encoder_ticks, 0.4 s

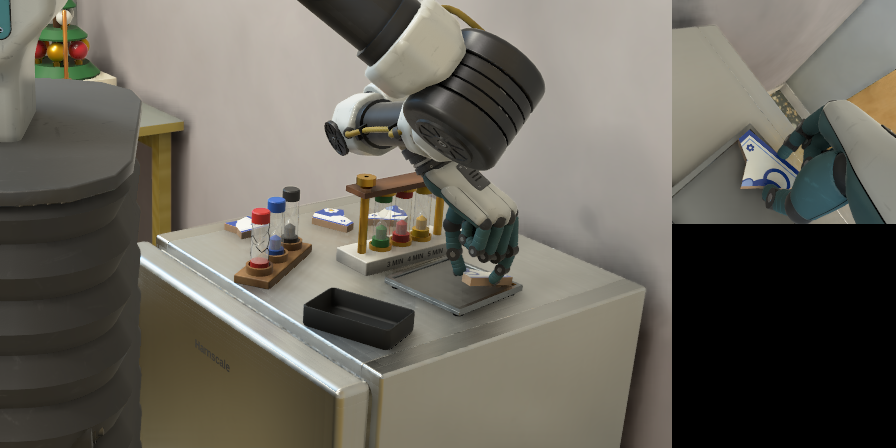R joints -24 54 107 24 -103 141, 219 -553 768, 2 -2 -100, -59 -81 0, 18, tips 15 23 124, 15 67 125, 6 45 63, -10 42 56, -22 42 51. Torso joints 338. Base. Camera -928 -201 1251, 93 -14 -34, -13 -99 5
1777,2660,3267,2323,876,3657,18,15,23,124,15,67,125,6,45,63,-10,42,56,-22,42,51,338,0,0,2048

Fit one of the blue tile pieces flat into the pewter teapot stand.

1740,2671,3292,2301,901,3713,3,16,34,122,16,56,123,6,45,63,-11,43,56,-21,42,51,338,0,0,2048
